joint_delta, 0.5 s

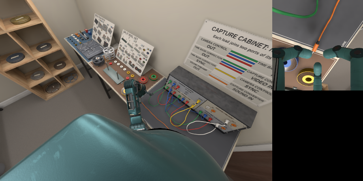R joints -53 18 100 -36 -97 -127, 379 295 913, 0 0 -100, -98 20 0, 28, tips 0 -23 136, 19 11 136, -19 11 136. Torso joints 732. Base. Camera 81 48 1614, 40 37 -84, 68 -73 0

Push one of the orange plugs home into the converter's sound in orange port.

R507460448501571559503t500498500i501501500m499501500 B500500500
